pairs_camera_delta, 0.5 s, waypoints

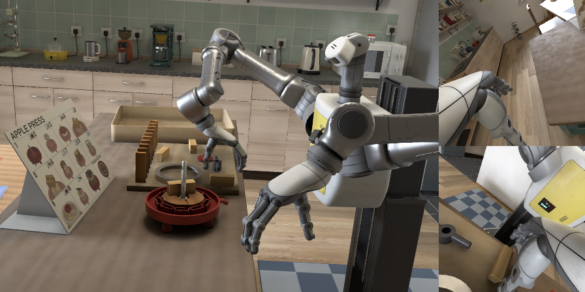R 11 64 1553, -6 95 31, 100 5 5, 92, tips 10 -3 134, 25 105 136, 7 105 135, -11 105 131. L 107 163 864, -6 95 31, 92 -7 38, 104, tips 9 10 133, 25 -112 135, 6 -113 135, -11 -113 131. Camera 625, 6 -95 -31

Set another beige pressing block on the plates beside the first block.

R: position x=-2 y=+35 z=+11 grip=+1 thumb thumb_x=+0 thumb_y=-1 thumb_z=+0 index index_x=+0 index_y=+1 index_z=+0 middle middle_x=+0 middle_y=+1 middle_z=+0 ring ring_x=+0 ring_y=+1 ring_z=+0 | L: position x=+0 y=+0 z=+0
